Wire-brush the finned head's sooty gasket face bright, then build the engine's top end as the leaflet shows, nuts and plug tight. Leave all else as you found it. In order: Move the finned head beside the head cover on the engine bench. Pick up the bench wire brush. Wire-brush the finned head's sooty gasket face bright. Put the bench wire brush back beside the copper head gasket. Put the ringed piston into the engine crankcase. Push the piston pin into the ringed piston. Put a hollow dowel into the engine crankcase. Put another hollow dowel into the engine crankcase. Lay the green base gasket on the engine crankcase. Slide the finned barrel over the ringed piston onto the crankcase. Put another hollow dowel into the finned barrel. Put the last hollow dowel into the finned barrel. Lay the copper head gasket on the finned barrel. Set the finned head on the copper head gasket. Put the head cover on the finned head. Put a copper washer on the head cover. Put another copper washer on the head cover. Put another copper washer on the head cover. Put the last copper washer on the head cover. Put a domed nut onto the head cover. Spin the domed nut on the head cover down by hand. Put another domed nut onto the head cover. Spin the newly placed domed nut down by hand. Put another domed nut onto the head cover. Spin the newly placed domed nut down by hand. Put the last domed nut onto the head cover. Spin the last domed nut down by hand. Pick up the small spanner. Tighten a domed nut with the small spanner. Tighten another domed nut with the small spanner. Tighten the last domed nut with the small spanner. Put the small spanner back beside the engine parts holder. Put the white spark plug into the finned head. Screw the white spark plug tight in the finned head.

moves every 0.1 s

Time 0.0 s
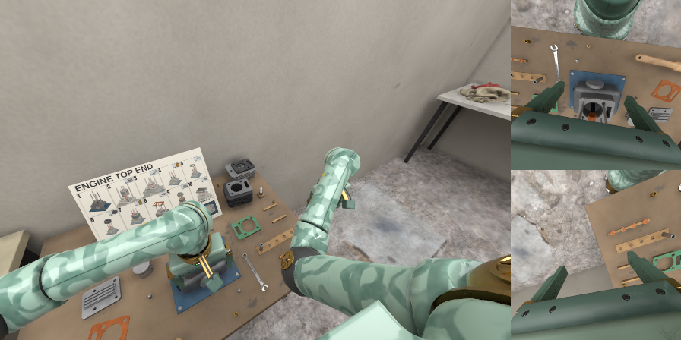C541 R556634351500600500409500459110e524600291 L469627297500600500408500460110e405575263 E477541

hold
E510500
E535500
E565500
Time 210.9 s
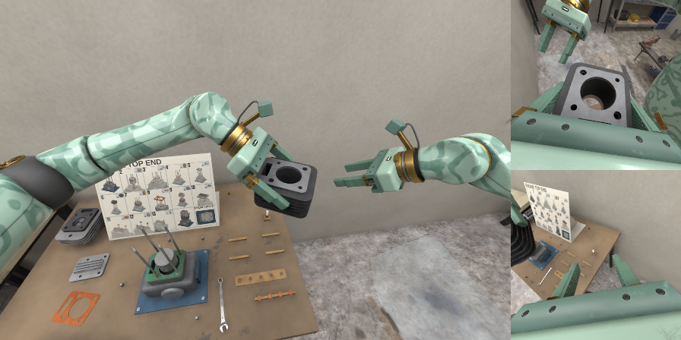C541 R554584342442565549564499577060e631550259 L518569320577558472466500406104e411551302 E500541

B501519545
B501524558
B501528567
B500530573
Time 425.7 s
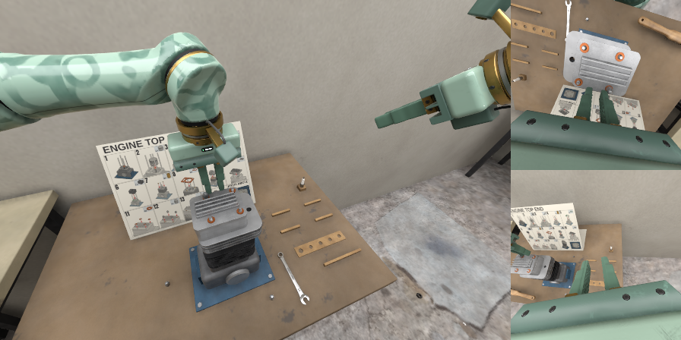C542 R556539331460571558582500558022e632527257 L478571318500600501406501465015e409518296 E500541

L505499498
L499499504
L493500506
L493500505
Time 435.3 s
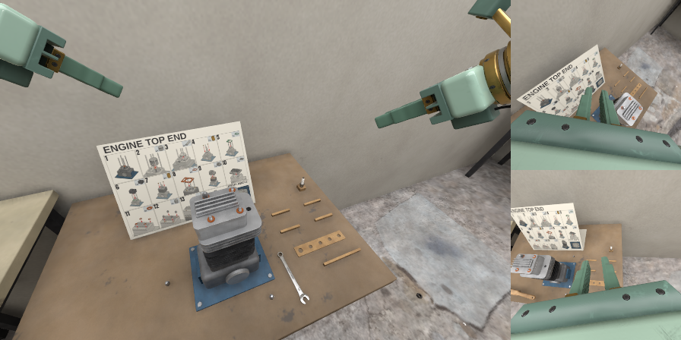C541 R556539331460571558582499558022e631527258 L442524331541571558582500443016e371528265 E500541

hold
B500498503
L500499499 B500493511
B500486523
B501478536
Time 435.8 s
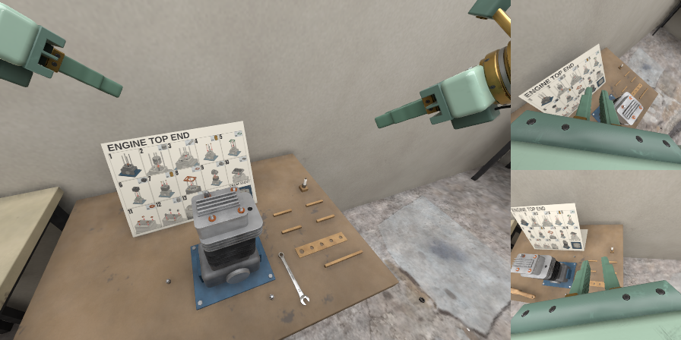C541 R556539331460571558582499558022e632527258 L442524330541571558582500442016e372528265 E500541

B502471548
B502465558
B502460566
B503456573
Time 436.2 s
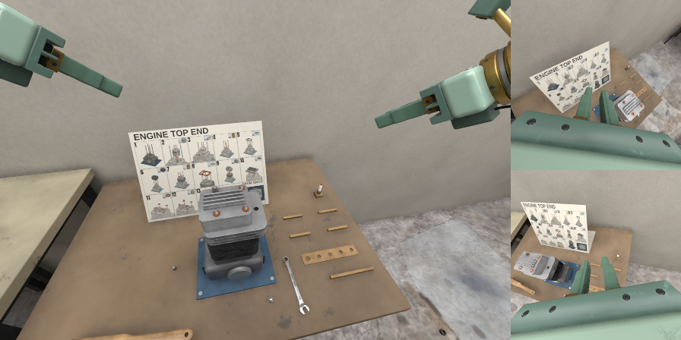C541 R556539331460571558582499558022e632527258 L442524330541571558582500442016e372528265 E500541

B504454576
B504453579
B503452579
B503453578
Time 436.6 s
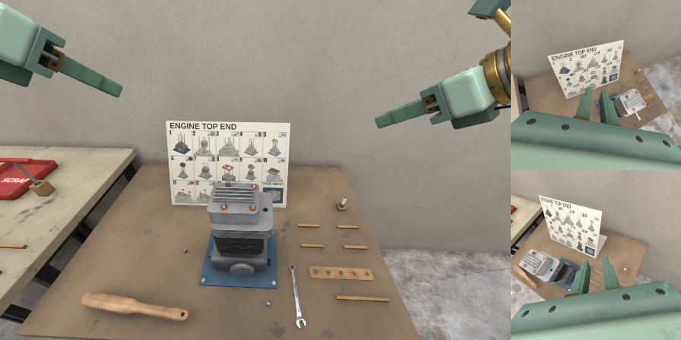C541 R556539331459571558582499558022e632527262 L442524330541571558582500442016e372528261 E500541

B503456572
B503460566
B502465558
B502471549
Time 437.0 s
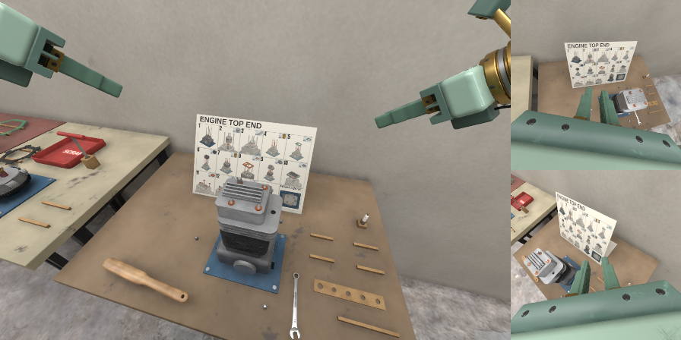C541 R556539331459571558582500558022e631527258 L442524330541571558582500442016e371528265 E500541

B501477538
B500485526
B500493513
hold
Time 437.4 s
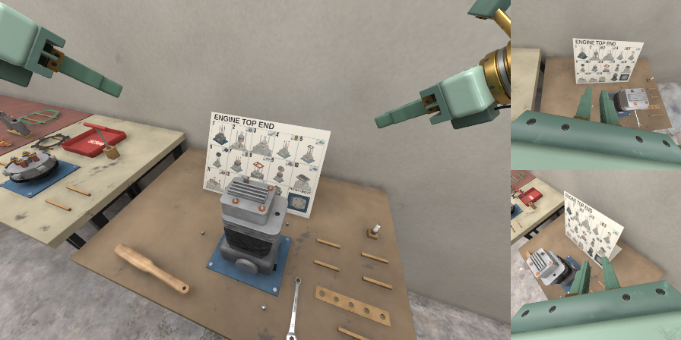C541 R556539331459571558582500558022e631527258 L442524330541571558582500443016e371528265 E500541

hold
hold
hold
hold
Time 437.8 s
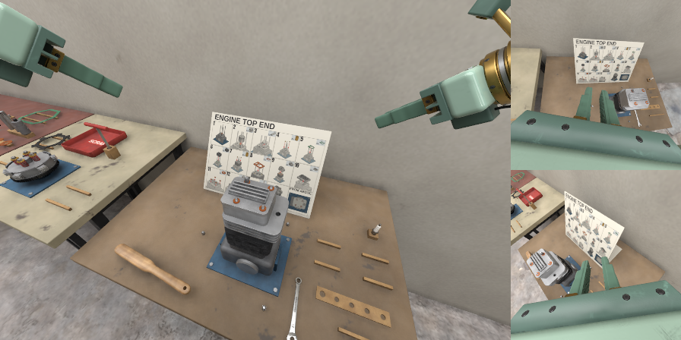C541 R556539331459571558582499558022e631527258 L442524330541571558582500442016e371528265 E500541

hold
R495511502498498496500
R490526505495495491504
R486545508493493488500
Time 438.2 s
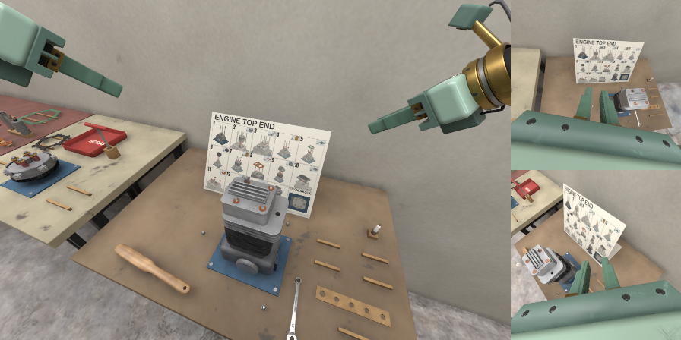C541 R554544332462575554579497561026e630527262 L442524330541571558582500443016e371528265 E500541

R485558510492492486500
R486565511492491486500
R487566511491491487500
R487566512491491488500e478510531
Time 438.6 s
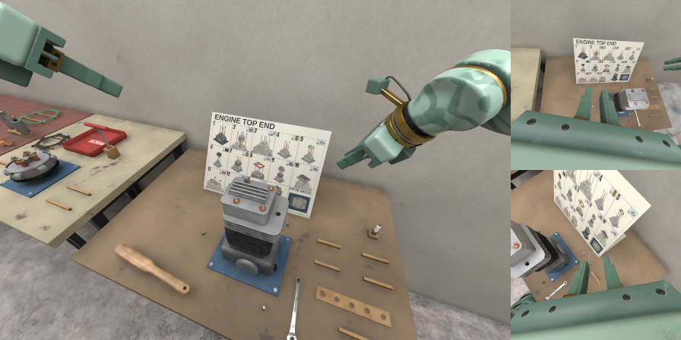C541 R549566335470586542571490570026e623531273 L442524330541571558582500443016e371528265 E500541

R487565513491491488503
R487565511491491488500
R486565509491490489500
R483565506490489489500
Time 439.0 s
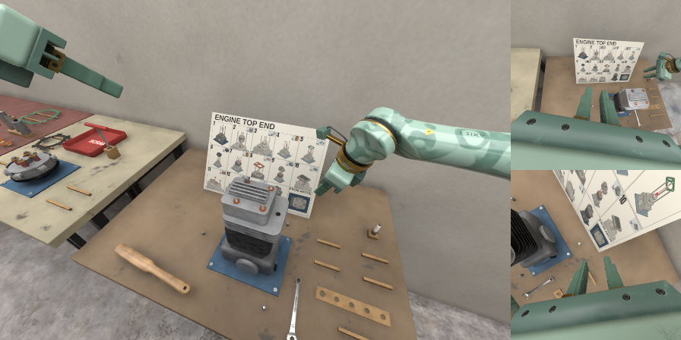C541 R543598341483595524557490582029e612537287 L442525331541571558582500443016e371528265 E500541

R481563502490489489500
R481555499490491490500
R483547497491492492500
R486536496493493494500
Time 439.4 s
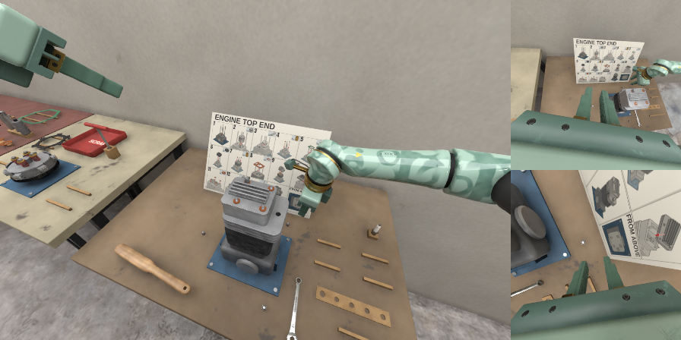C541 R535622341494600508543495590029e596546297 L442525331541571558582500443016e372528265 E500541

R488527495495494496500
R491519496496496497500
R493514497497497498500
R496508499
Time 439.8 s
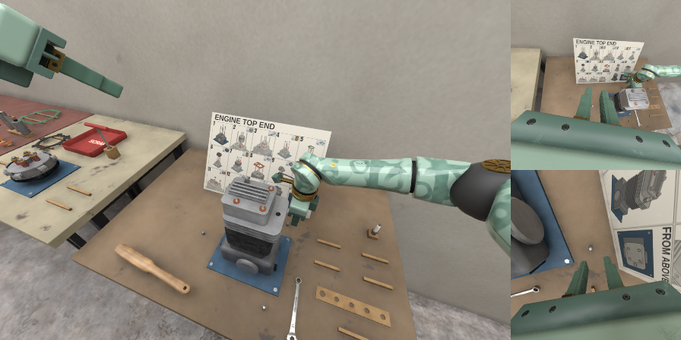C541 R531631339499600501537500593029e587550300 L442524331541571558582500443016e371528265 E500541

R498505499499499499500
hold
R499501499
hold
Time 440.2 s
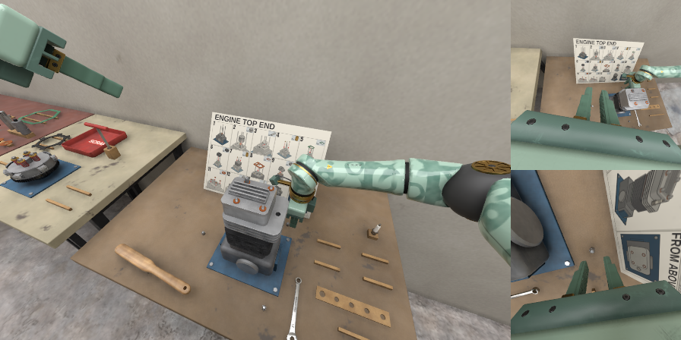C541 R531633339500600500536500593029e586551300 L442524331541571558582500442016e371528265 E500541

hold
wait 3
R497499500500498500500
R494499501500497500500
R493499501500497500500
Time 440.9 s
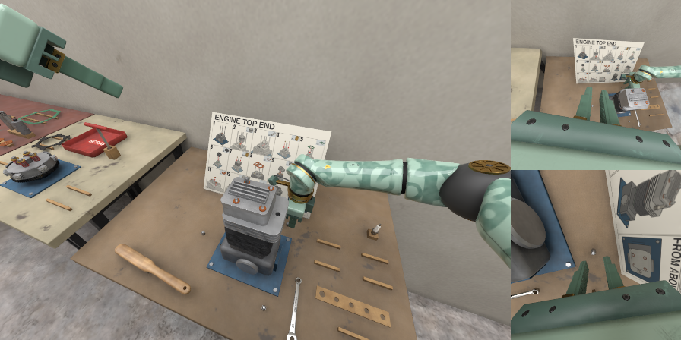C541 R529633339500600500534500594029e585551301 L442524331541571558582500443016e371528265 E500541

R494499501500497500500
R495499500
R497500500500499500500
hold
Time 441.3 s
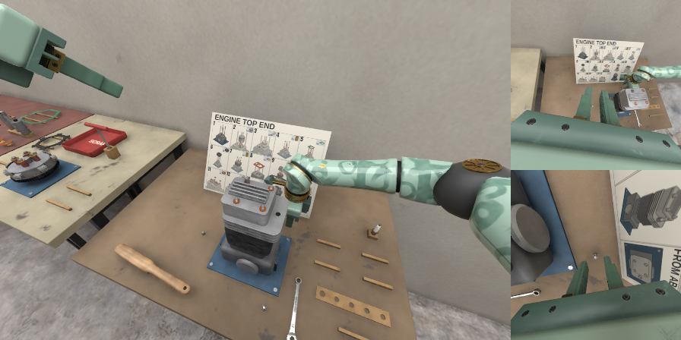C541 R527633339500600500531500595029e583551301 L442524331541571558582500443016e371528265 E500541

hold
hold
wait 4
R500500500500498500500
R500503500500497500500
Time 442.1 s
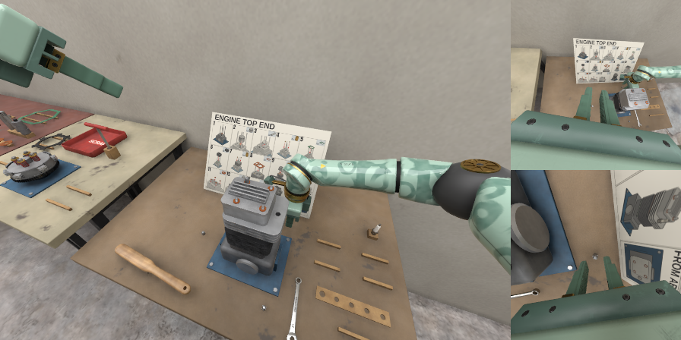C541 R527633340500600500529500596029e583551301 L442524331541571558582500442016e371528265 E500541

R500505500501496500500
R501505499501495500500
R501505500500495500500
R500505500500495500500
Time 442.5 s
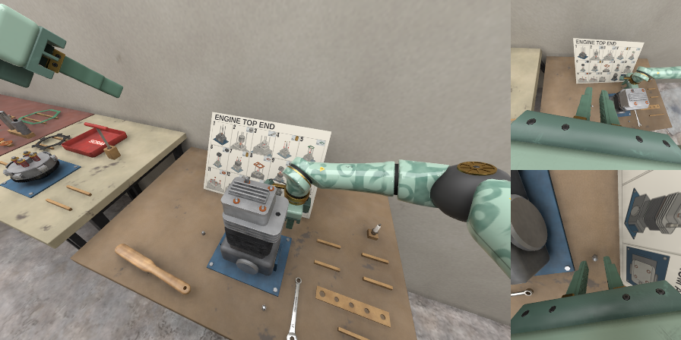C541 R527635340500600500524500597029e582552301 L442524331541571558582500442016e371528265 E500541

R500505500500496500500
R500504500
R500504499
R500504499
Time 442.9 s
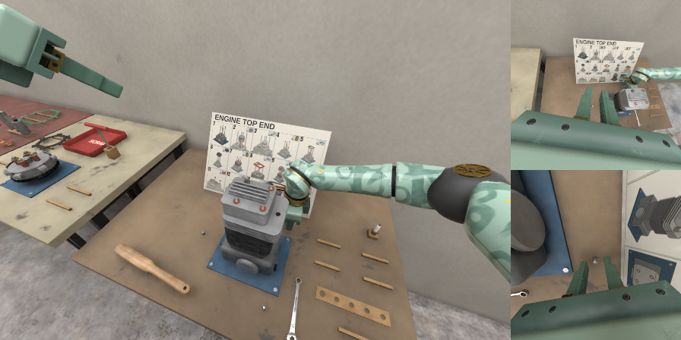C541 R527638339500600500520500598029e582554301 L442524331541571558582500442016e371528265 E500541

R500504500
R500503500
R500503499
R500502499
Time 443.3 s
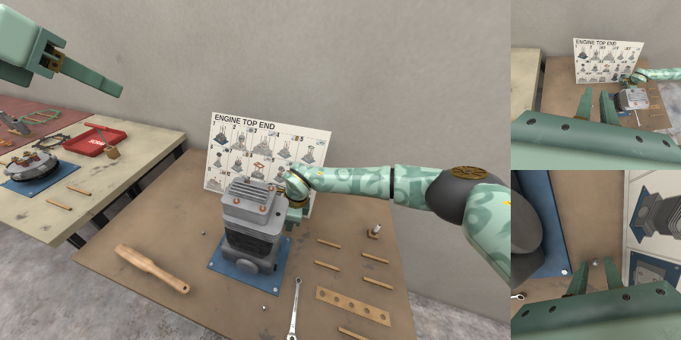C541 R527639339500600500520500598029e582555301 L442524331541571558582500442016e371528265 E500541

R500502500
R500502500
R500503500
R500499500
hold
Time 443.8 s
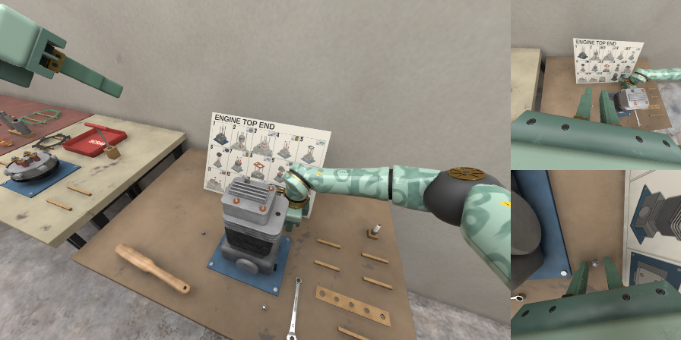C541 R527640340500600500520500598029e581555301 L442524331541571558582500442016e371528265 E500541

hold
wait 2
R500500499
hold
R501499499
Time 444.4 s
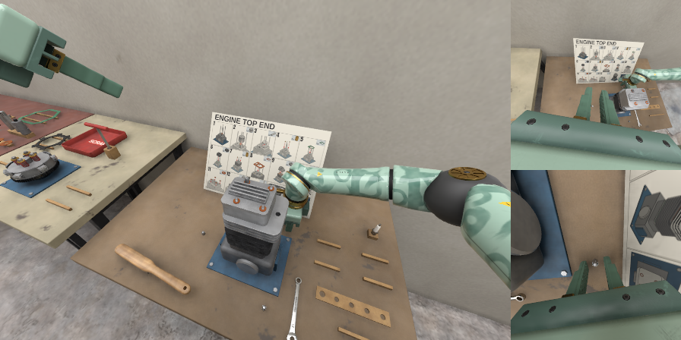C541 R527640340500600500520500598029e581555301 L442524331541571558582500442016e371528265 E500541

R501498500500500500471
R500498500
hold
hold
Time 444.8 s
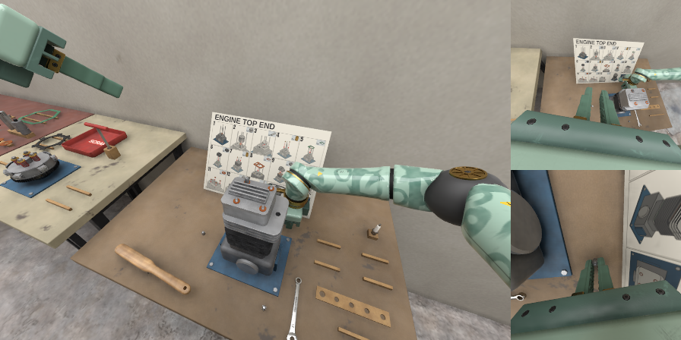C541 R527640340500600500520500598009e581555301 L442524331541571558582500442016e371528265 E500541

hold
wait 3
R500493499
R500485500
R501474503501496500500
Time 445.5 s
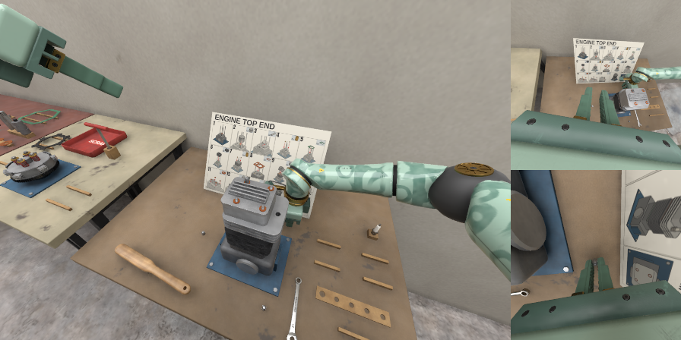C541 R527636340500600500520500598009e582553301 L442524331541571558582500442016e371528265 E500541

R502465505501491499500
R504456510501482499500
R504450513501475499500
R502444512502470498500
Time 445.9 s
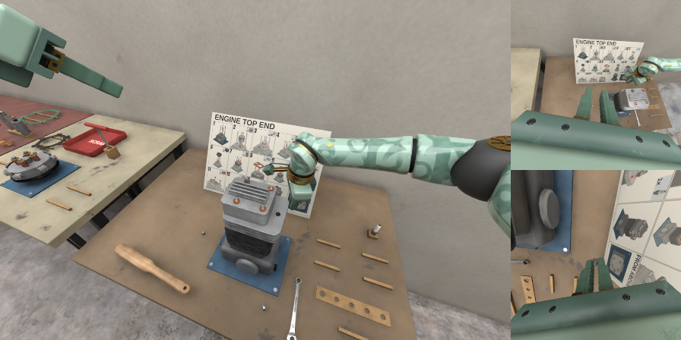C541 R529616345500600503491497600009e584541302 L442524331541571558582500442016e371528265 E500541

R500442508503468497500
R497440502503467496500
R494439495503468495500
R490441488503467494500
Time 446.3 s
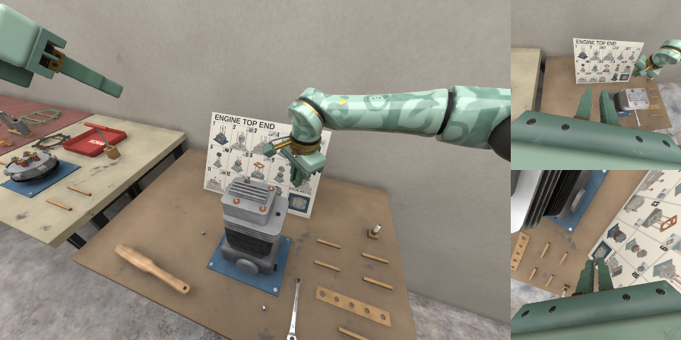C541 R527591345502600508446494584009e585524301 L442525331541571558582500442016e371528265 E500541

R485444481502466494500
R481450473499465495500
R478457467497465496500
R478468466495467497500
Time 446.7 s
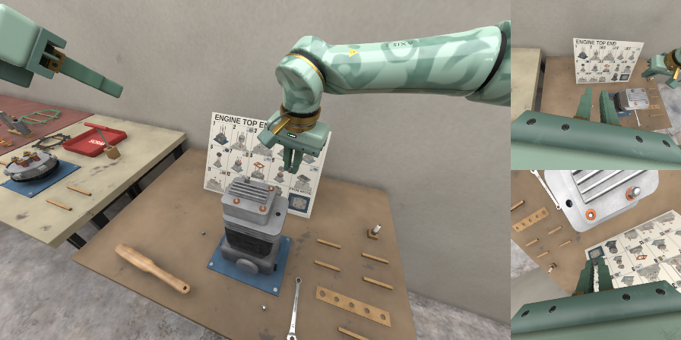C541 R519571334504600509412499547009e582509297 L442525331541571558582500442016e371528265 E500541

R480479469494472499500
R483488474494478500500
R486493479495483501500
R490496484496488501500
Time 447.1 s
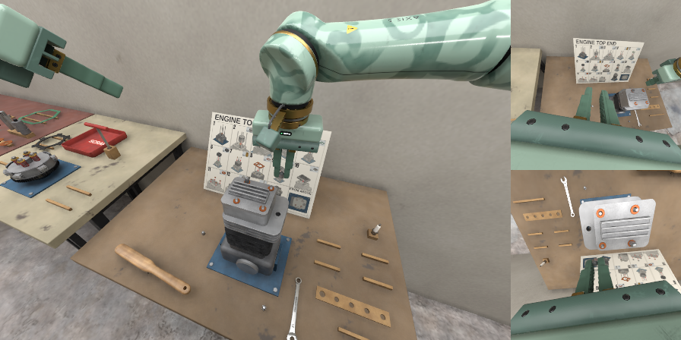C541 R513566324502600503402501521009e579505296 L442525331541571558582500442016e371528265 E500541

R493498489498491501500
R496499493499495501500
R497499495499497501500
R499499497499498500500
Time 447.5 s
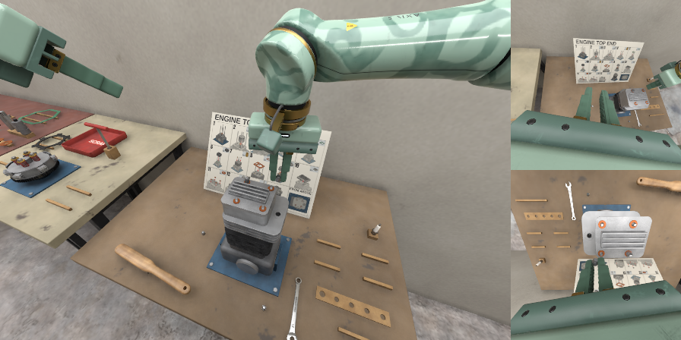C541 R511566321500600501401500511009e579505296 L442524331541571558582500442016e371528265 E500541

hold
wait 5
R499500499
R497502500
R496503500
